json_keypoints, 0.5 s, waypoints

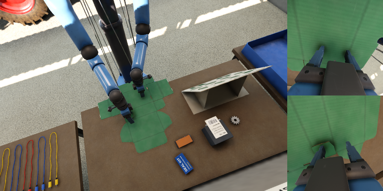R 591 -86 846, 31 11 -94, 95 -1 31, 70. L 412 41 815, 0 0 -100, -100 0 0, 69. Base. Camera 912 1 1717, -45 5 -89, 31 94 -11
{"right": {"points": [553.4, -99.4, 959.0, 548.1, -85.1, 831.8, 633.5, -86.3, 859.9]}, "left": {"points": [411.5, 41.3, 934.9, 366.9, 41.2, 814.9, 456.2, 41.6, 814.9]}, "base": [0.0, 0.0, 0.000]}

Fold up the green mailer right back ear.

{"right": {"points": [539.4, -94.5, 967.1, 533.7, -80.6, 839.8, 619.3, -81.7, 867.7]}, "left": {"points": [411.5, 42.2, 930.6, 366.6, 42.3, 810.5, 456.6, 42.7, 810.7]}}
